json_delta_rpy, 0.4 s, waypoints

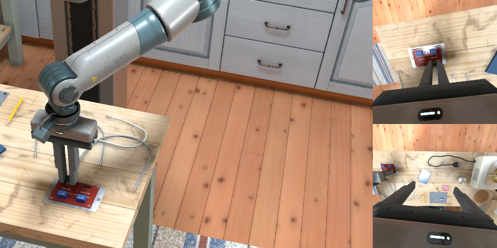R 689 38 285, 0 0 -100, 0 -100 0, 128. L 660 347 30, 0 0 -100, 13 -99 0, 14. Camera 1457 838 996, -73 -21 -65, -34 94 7

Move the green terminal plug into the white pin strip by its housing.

{"right": {"position": {"x": 0.7, "y": 0.3, "z": -0.5}, "rotation": {"roll": 0.0, "pitch": 0.1, "yaw": 0.0}}, "left": {"position": {"x": 0.0, "y": 0.6, "z": -16.7}, "rotation": {"roll": 0.0, "pitch": 0.1, "yaw": 0.0}, "grip": 0.00}}
